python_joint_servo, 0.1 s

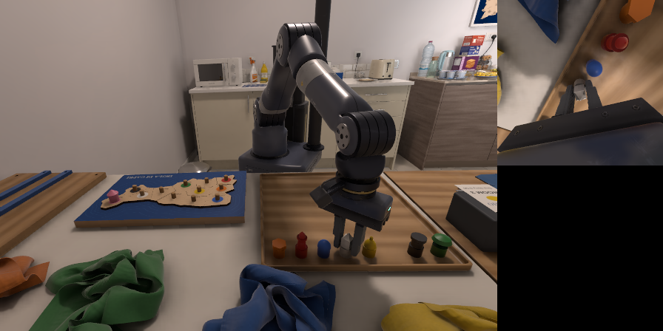R joints -38 58 51 0 71 53, 530 372 829, -1 0 -100, -26 -96 1, 23. Torso joints 421. Base. Camera 944 394 1170, -80 -45 -40, -47 88 -4
arm.servo_j([-0.667, 1.013, 0.899, 0.003, 1.237, 0.933])
arm.gripper.move(0.023)
torso.move(0.421)
base.move(0.000, 0.000, 0.000)

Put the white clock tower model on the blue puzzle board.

arm.servo_j([-0.667, 1.003, 0.892, 0.003, 1.253, 0.933])
arm.gripper.move(0.000)
